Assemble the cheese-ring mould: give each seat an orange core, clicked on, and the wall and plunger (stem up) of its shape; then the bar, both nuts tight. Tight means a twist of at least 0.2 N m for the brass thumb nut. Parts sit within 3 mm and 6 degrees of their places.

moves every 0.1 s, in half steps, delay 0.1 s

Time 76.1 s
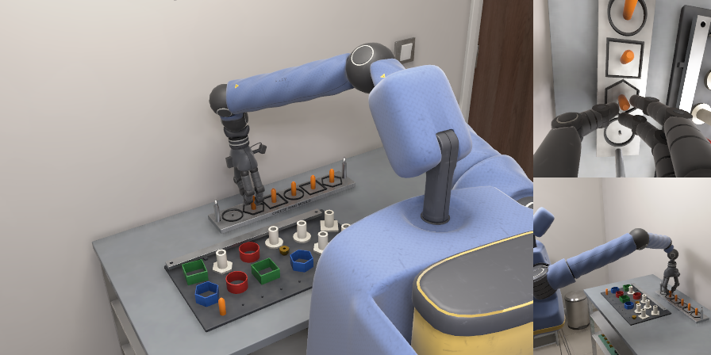C530 R473746632510599492547488413016t500479675i515524679m485511675e555628581

R501482498t500496501m500512503
R500464496
R498450484500498500500m500503501
R496448468
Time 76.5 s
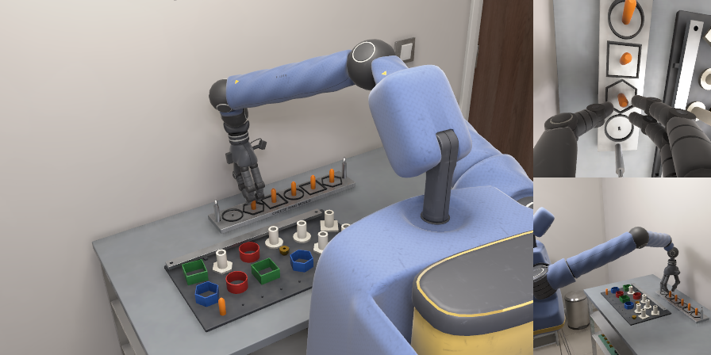C530 R473740631510599492547488413026t500475676i515524678m485522678e556624580

R491460442502496501500m500502500
R488482418502494501500m500501500
R484494401501492503500e519482501
R483496394501492503500e517484500
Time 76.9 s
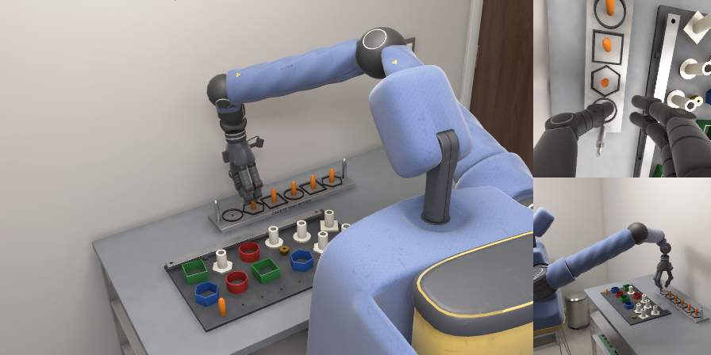C530 R471735615509599494551490415027t500475676i515524678m485524678e562617579

R482498389501490503500e514490502
R482500389501490503500e509492499
R484498390499490502500
R483496392498490504500
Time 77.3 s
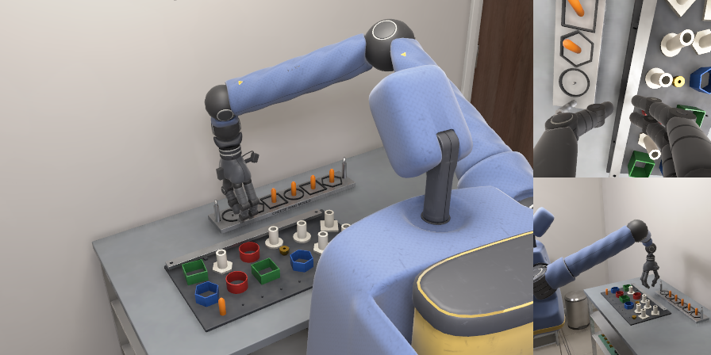C530 R468735592508600497558493419027t500475676i515524678m485524678e564613579

R483498392500490504500
R483498392500490504500
R482498389501490503500
R482498389501490503500e478498491
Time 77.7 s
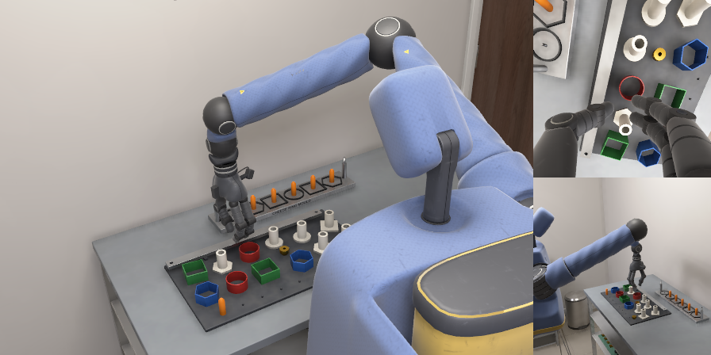C530 R465735572505600498563496422027t500475676i515524678m485524678e564613578

R483498392500488504500e477494488
R484498390498488504500e475496488
R483498392498490504500
R483498392499492502500
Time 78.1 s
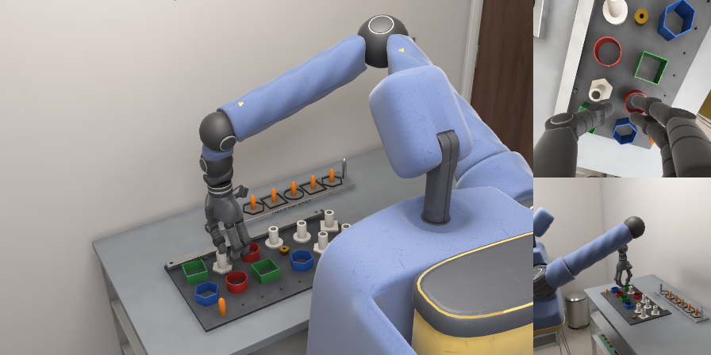C530 R461735549502600500569498428027t500475676i515524678m485524678e559610576

R483498392499492502500
R483500394501492503500
R484500405499494502500e458500481
R488504422499496502500
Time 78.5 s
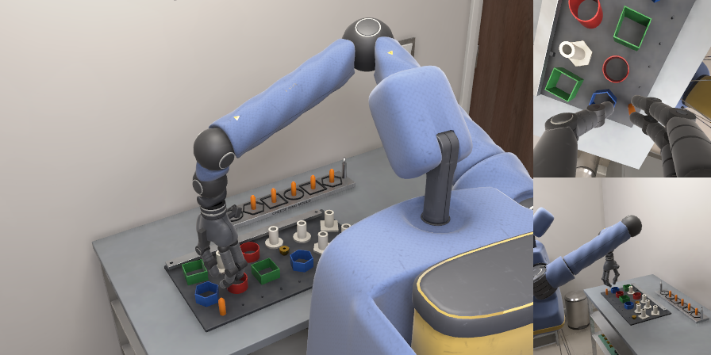C530 R458735527501600501574500432027t500475676i515524678m485524678e550611571

R492512449499496502500
R497520475
R499514493
hold
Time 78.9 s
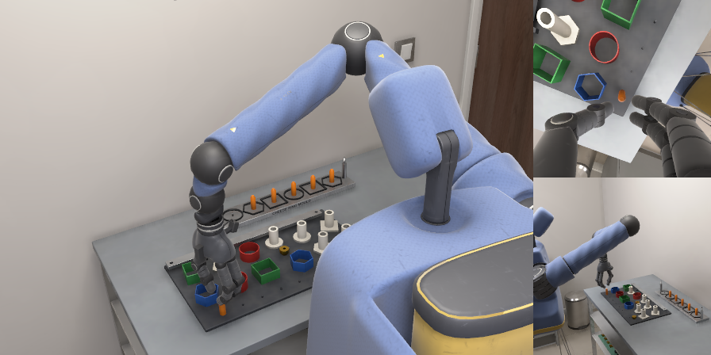C530 R457739518500600501575501434027t500475676i515524678m485524678e544612569

R501498498
hold
hold
hold
R498508499
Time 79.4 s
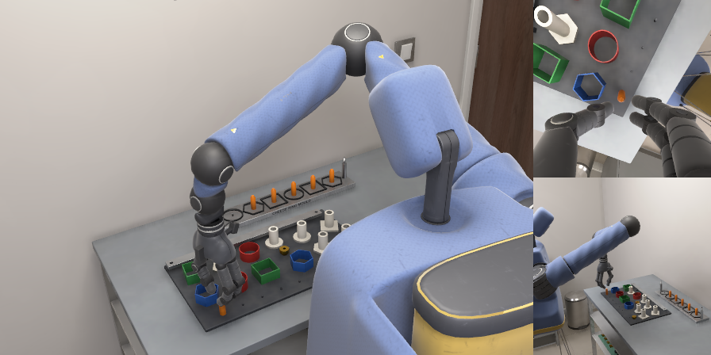C530 R457739518500600500575501434027t500475676i515524678m485524678e544612569

R497520501
R497532501
R498536499t500503500i500495500m500496500
R499532497t500504500m500495500
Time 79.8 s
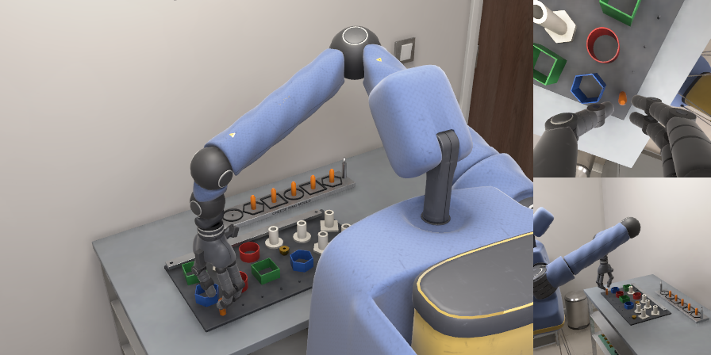C530 R457743518500600500575500434027t500475676i515524678m485524678e543615570

R499522497500502500500i500495500
Rt500504501i500494500m500495500
Rt500504500i500494500m500495500
R501498498t500504500i500494500m500495500
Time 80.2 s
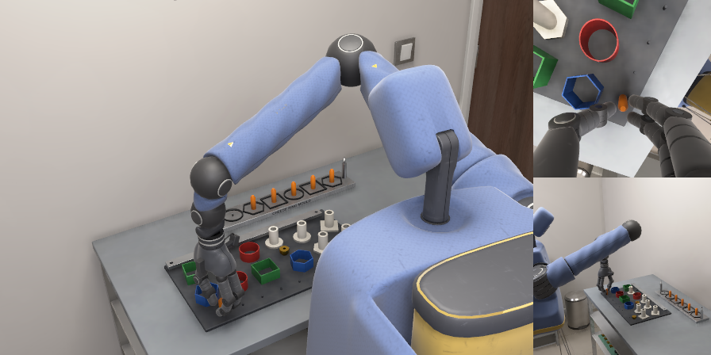C530 R456748518500600500574500433016t500480677i515518678m485518678e541619571

Rt500505500i500494500m500495500
Rt500502500i500499500m500495500
Rt500499500m500495500
Rm500495500
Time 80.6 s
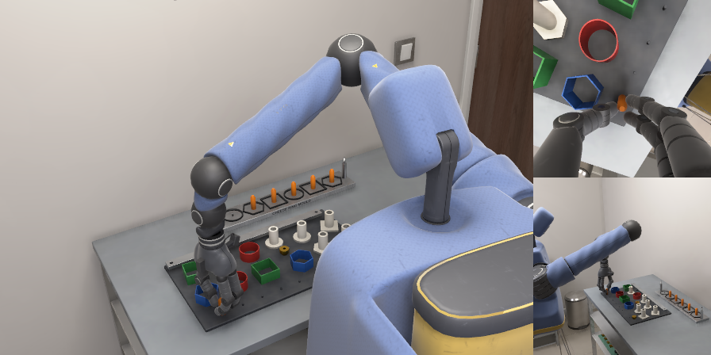C530 R457748518500600500574500433008t500483677i515515679m485512678e542619571

Rt500501500i500497499m500498500
Rt500513495i500490496m500493496
Rt500523490i500482493m500486493
Rt500526487i500478490m500483491
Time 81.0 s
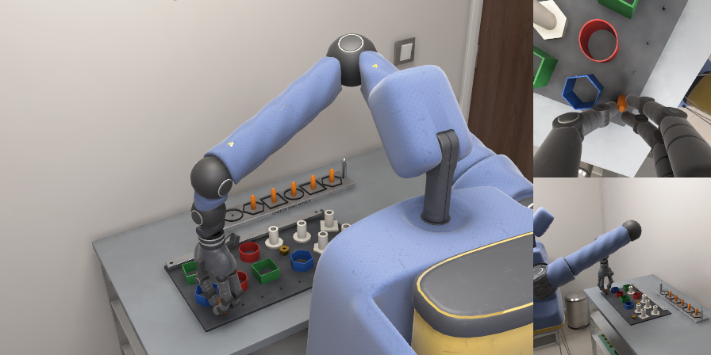C530 R457748518500600500574500433003t500485676i515515679m485506676e542619571

R499498497i500476489m500488494
R499496497i500473487m500491495
R499484497t500522488i500472487m500491495
R498468499t500523488
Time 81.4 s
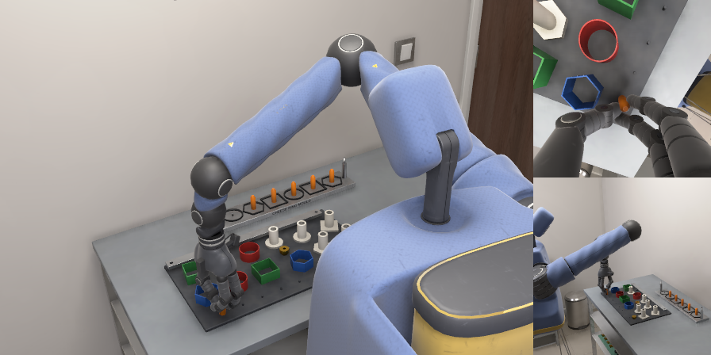C530 R457748518500600500574500433000t500488675i515516679m485499673e542618571

R500452506i500471486m500490495
R500442522501502498500e524462495
R499450549501504498500t500524488i500470486e533468503
R500464575499506497500e539482511
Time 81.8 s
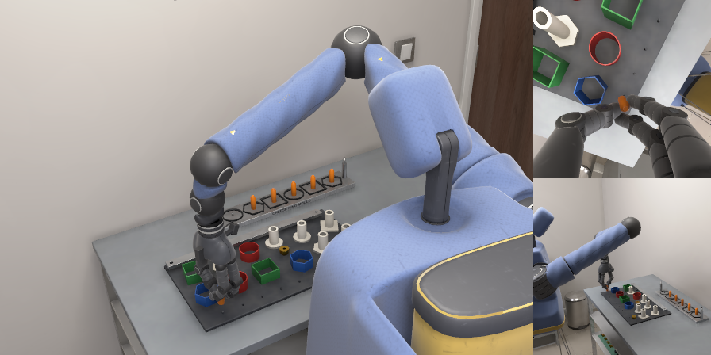C530 R457737522500600500574500432000t500488675i515516679m485498673e547611570

R501476593498508499500e543492517
R502478602500508500500
R501480604501508498500
R501480604501508498500
